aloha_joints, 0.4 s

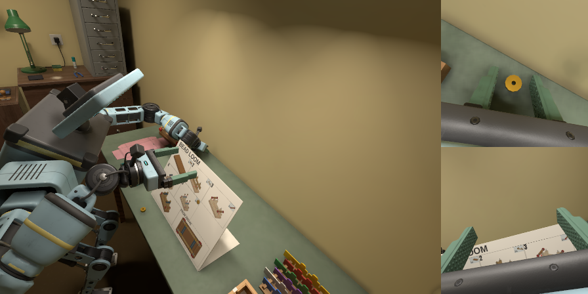R joints 33 95 35 133 66 -38 -130, 505 -313 383, 94 35 -7, 35 -94 -3, 110. L joints 119 31 -94 86 -137 90 100, 688 266 18, 51 47 -72, 68 -74 0, 44. Torso joints 297. Base. Camera 459 -808 770, 25 80 -55, 97 -23 11
[2.082, 0.546, -1.637, 1.494, -2.395, 1.578, 1.739, 0.40, 0.576, 1.653, 0.612, 2.317, 1.145, -0.660, -2.270, 1.00, 0.297, 0.000, 0.000, 0.000]

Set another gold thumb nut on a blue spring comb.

[2.081, 0.545, -1.637, 1.493, -2.395, 1.577, 1.739, 0.12, 0.576, 1.653, 0.612, 2.316, 1.144, -0.659, -2.270, 1.00, 0.297, 0.000, 0.000, 0.000]
